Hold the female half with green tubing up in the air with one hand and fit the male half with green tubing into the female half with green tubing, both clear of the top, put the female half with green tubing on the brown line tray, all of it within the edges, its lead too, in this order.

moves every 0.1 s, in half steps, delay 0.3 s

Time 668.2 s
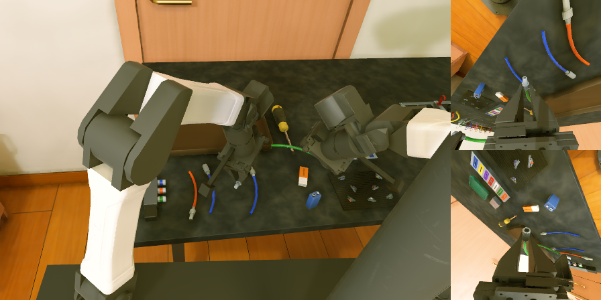C545 R566638379483573566442547433013 L522655379528592526419508558012

R480508498526470483500 L514458503500522482500
R476508497526470483500 L520460504500522482500
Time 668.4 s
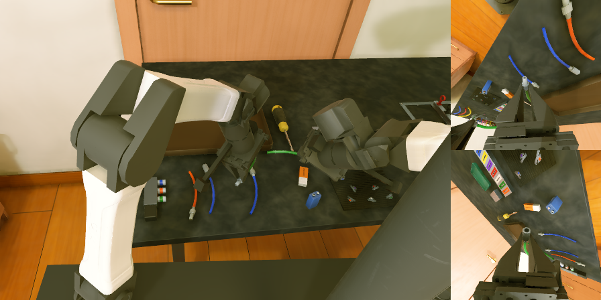C545 R564639379481570569449553432013 L522653379533591524423512563012

R472506496526470483500 L522460503500522482500
R466502495526470483500 L526462504500524482500
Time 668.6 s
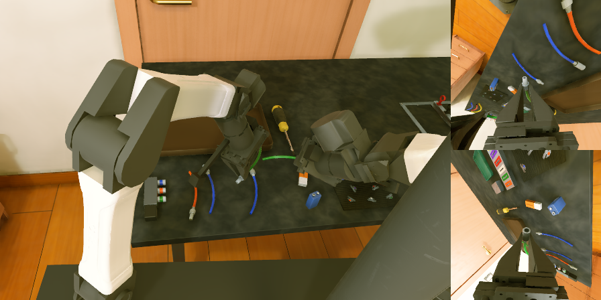C545 R562640379478565572459561432013 L523650378540590520429517568012

R465504492524470483500 L528466504500524482500
R462508494522470482500 L531472507498522483500
